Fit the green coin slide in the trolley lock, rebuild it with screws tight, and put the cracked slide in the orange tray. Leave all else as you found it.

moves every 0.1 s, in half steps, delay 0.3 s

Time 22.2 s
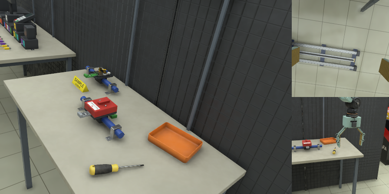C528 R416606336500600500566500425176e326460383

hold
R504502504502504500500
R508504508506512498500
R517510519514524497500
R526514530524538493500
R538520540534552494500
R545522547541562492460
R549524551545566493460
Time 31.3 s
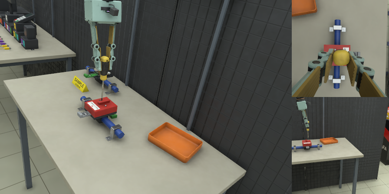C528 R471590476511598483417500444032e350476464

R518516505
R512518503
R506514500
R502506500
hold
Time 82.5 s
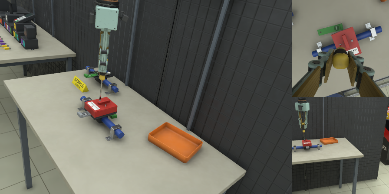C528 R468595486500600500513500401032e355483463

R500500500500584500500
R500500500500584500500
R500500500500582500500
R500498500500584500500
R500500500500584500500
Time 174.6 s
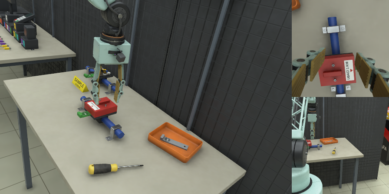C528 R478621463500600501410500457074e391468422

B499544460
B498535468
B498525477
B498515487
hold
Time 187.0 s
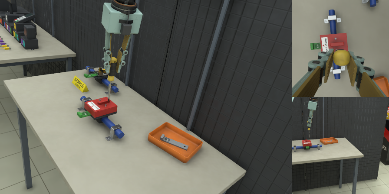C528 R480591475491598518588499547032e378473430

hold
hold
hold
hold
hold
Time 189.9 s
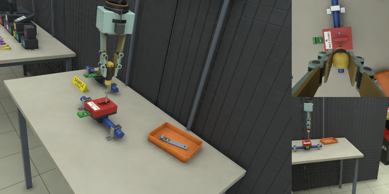C528 R477595475499600502588500547032e374470437

hold
R502506500498506498500
R498506500498534498500
R494506500500566498500
R494506500500582498500
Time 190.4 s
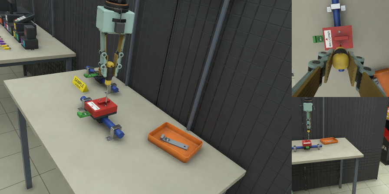C528 R477595476499600500589501547032e374470438

R496506500500586500500
R498506502500586502500
R498506502500586500500
R498506502500584500500
R498504502500584500500
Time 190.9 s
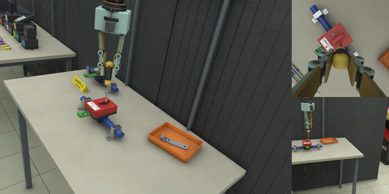C528 R476595475500600500599500486032e372469438

R498504502500586500500
R498504502500586500500
R500504502500586500500
R500504502500586502500
R500504502500586500500
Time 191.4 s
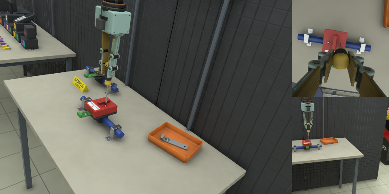C528 R475596476500600500561500421032e372468439

R500504502500584500500
R500504502500586500500
R502504502500586502500
R502504502500586500500
R502504502500586500500
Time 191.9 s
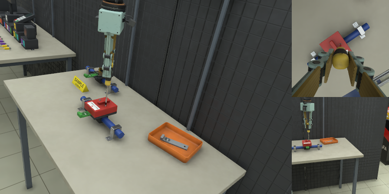C528 R475596476500600500489500401032e372468439

R500504502500586500500
R502504502500584500500
R502504502500584500500
R502504502500586500500
R502504500500586500500
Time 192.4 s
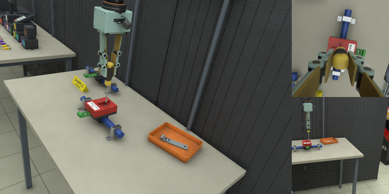C528 R476596477500600500423500437032e372469439

R502504500500586500500
R504504500500586500500
R504504500500586500500
R502504500500586500500
R502504498500584500500
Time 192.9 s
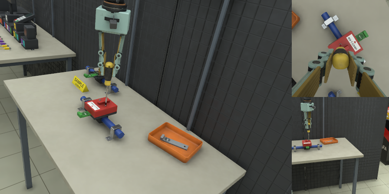C528 R476596477500600500400500509032e372469439

R502504498500584500500
R502504498500580500500
R502504500500552500500
hold
hold
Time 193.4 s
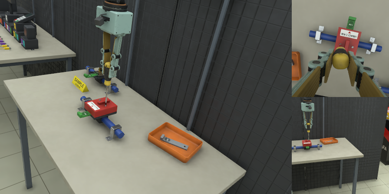C528 R477596477500600500434500575032e373469439

hold
R500496500
R500490500500496500500
R500488502500468500500
R500494502500436500500
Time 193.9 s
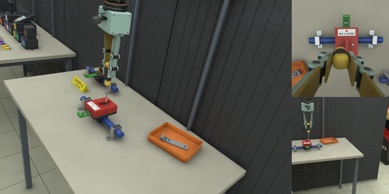C528 R477596477500600500447500585032e373470439

R498500502500420500500
R498500502500416500500
R498498502500416500500
R498498502500418500500
R498500500500418500500
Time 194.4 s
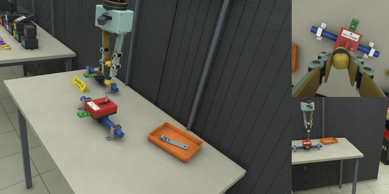C528 R477594477500600500415500552032e372469439

R498500500500416500500
R498500500500416500500
R498500500500416500500
R498500498500416500500
R498500498500418500500
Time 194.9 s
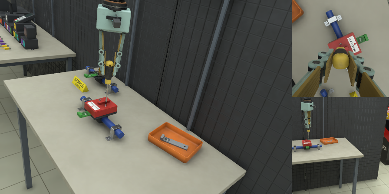C528 R476594477500600500402500479032e372469439

R498500498500418500500
R498498498500416500500
R498500498500416500500
R498500498498416500500
R500500498498416500500
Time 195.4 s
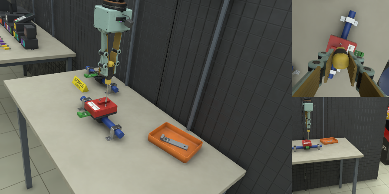C528 R476594477500600501444500417032e372468439

R500498498500416500500
R500500498500418500500
R500500498500416500500
R500500498500416500500
R502500498500416500500
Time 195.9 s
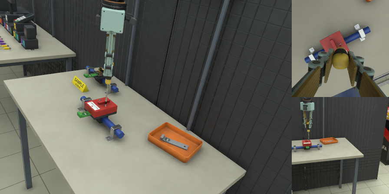C528 R476594476500600500518500402032e372468439

R502500498500416500500
R502500498500416500500
R502500498500416500500
R502498498500418500500
R502498500500418500500
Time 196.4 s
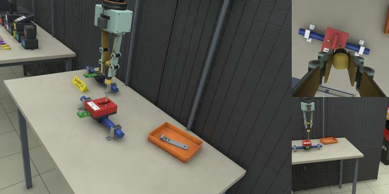C528 R476594476500600500581500442032e372468438

R502498500500416500500
R502500500500416500500
R502502500500416500500
R502502500500420498500
R502506500500444498500
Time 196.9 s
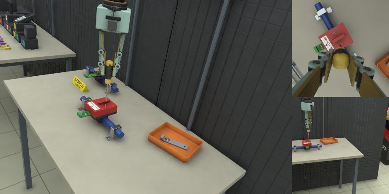C528 R476594476500600500599500514032e372469438

R500510500
R500510500500522500500
R498506500500560500500
R498504500500580500500
R498504500500586500500
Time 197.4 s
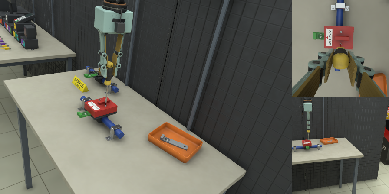C528 R477596476500600500582500557032e372469439

R498504500500586500500
R498504500500586500500
R498504500500586500500
R498504500500586500500
R498504502500584500500
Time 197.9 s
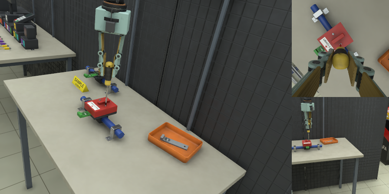C528 R476596476500600500599500489032e372469439

R498504502500584500500
R500504502500586500500
R498504502500586500500
R500504502500586500500
R500504502500586500500
